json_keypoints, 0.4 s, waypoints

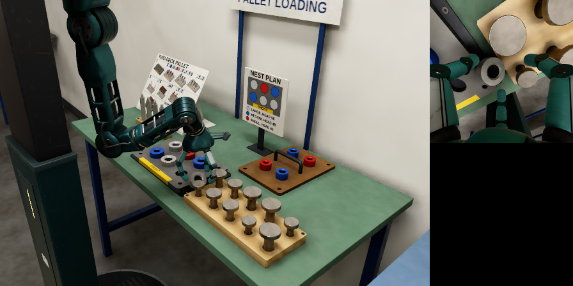R 279 -214 893, -1 -13 -99, -89 -44 7, 82, tips 0 -49 153, 43 25 153, -43 25 152. Base. Camera -387 -977 1511, 62 65 -45, 73 -68 1
{"arm": {"points": [280.5, -197.7, 1012.3, 324.8, -191.1, 889.8, 233.4, -236.2, 897.0], "thumb": [0.0, -49.3, 152.7], "index": [42.9, 24.8, 152.5], "middle": [-42.7, 24.6, 152.2]}, "base": [0.0, 0.0, 0.000]}

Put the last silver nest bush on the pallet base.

{"arm": {"points": [280.4, -197.4, 987.9, 324.8, -190.3, 865.4, 233.4, -236.2, 872.5], "thumb": [0.0, -48.6, 152.7], "index": [43.3, 24.9, 152.5], "middle": [-42.2, 24.3, 152.3]}}
